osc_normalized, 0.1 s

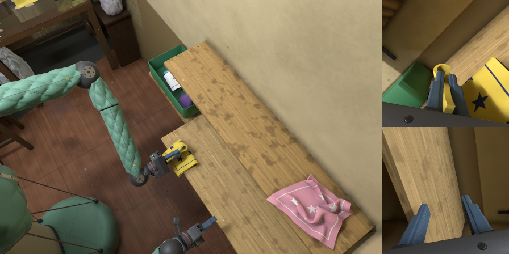R 728 -470 865, 95 4 -31, 31 1 95, 50. L 774 -128 856, 100 0 0, 0 -54 -84, 7. Base. Camera 595 -554 2079, 23 37 -90, 84 -55 -2

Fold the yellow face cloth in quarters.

[0.000, 0.000, 0.000, 0.000, 0.000, 0.000, 0.09, 0.001, -0.033, -0.027, 0.077, 0.000, 0.002, 0.88, 0.000, 0.000, 0.000]
